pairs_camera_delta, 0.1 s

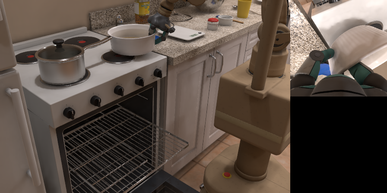R 33 -267 1365, -40 79 46, -92 -36 -18, 5, tips 0 -22 120, 8 5 119, -6 3 118. Camera 1414, 0 -87 -49

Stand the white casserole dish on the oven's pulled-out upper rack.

position x=+22 y=-12 z=-19 rotation rx=+0.1 ry=-1.4 rz=+2.7 grip=+3 thumb thumb_x=+0 thumb_y=+25 thumb_z=-19 index index_x=-26 index_y=-15 index_z=-31 middle middle_x=+23 middle_y=-13 middle_z=-29
